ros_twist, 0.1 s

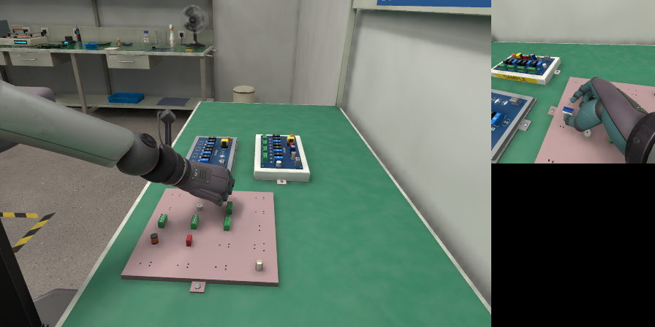R 551 51 34, 3 65 -76, 100 -4 0, 16, tips 15 25 124, 15 69 126, 7 43 74, -10 40 66, -22 40 60. Base. Camera 646 -589 422, -4 89 -45, 100 6 2

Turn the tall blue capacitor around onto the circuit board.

twist: {linear: {x: -0.006, y: 0.002, z: -0.050}, angular: {x: 0.01, y: 0.02, z: -0.03}}
gripper: {position: 0.016}
thumb: {thumb_x: 0.000, thumb_y: 0.000, thumb_z: 0.000}
index: {index_x: 0.000, index_y: 0.000, index_z: 0.000}
middle: {middle_x: 0.000, middle_y: 0.000, middle_z: 0.000}
ring: {ring_x: 0.000, ring_y: 0.000, ring_z: 0.000}
little: {little_x: 0.000, little_y: 0.000, little_z: 0.000}
cmd_vel: {linear: {x: 0.000, y: 0.000}, angular: {z: 0.00}}
